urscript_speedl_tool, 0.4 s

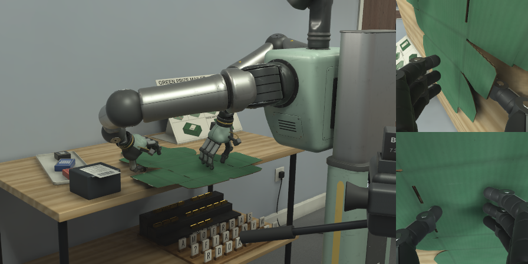R 70 513 1775, -18 97 17, -74 -2 -67, 56, tips 0 -37 145, 23 37 146, 0 37 147, -23 38 147. L -172 497 1731, 39 59 70, -45 79 -41, 58, tips 0 39 145, 23 -37 147, 0 -37 147, -23 -37 147. Base. Camera 1302, 0 22 97, 100 -1 0

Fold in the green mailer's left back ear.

speedl(in_tool([-0.098, 0.015, 0.028, -0.05, 0.01, 0.22]), a=5) # right
rq_move(134) # right
set_thumb([0.000, -0.037, 0.007]) # right
set_index([0.000, 0.016, 0.001]) # right
set_middle([0.000, 0.017, 0.000]) # right
set_ring([0.000, 0.014, 0.001]) # right
speedl(in_tool([0.000, 0.000, 0.000, 0.00, 0.00, 0.00]), a=5) # left
rq_move(128) # left
set_thumb([0.000, 0.002, 0.000]) # left
set_index([0.000, 0.000, 0.000]) # left
set_middle([0.000, 0.000, 0.000]) # left
set_ring([0.000, 0.000, 0.000]) # left
set_base([0.000, 0.000, 0.000])
